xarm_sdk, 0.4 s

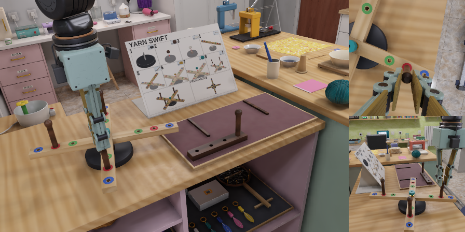R 718 388 161, 3 -1 -100, -100 -1 -3, 19. Camera 69 482 555, 79 -37 -49, -46 -88 -8
arm.set_servo_cartesian([717.5, 387.6, 161.4, -178.4, -0.4, -89.5])
arm.set_gripper_position(93)

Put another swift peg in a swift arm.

arm.set_servo_cartesian([719.3, 387.3, 163.3, -179.4, -0.2, -89.5])
arm.set_gripper_position(192)
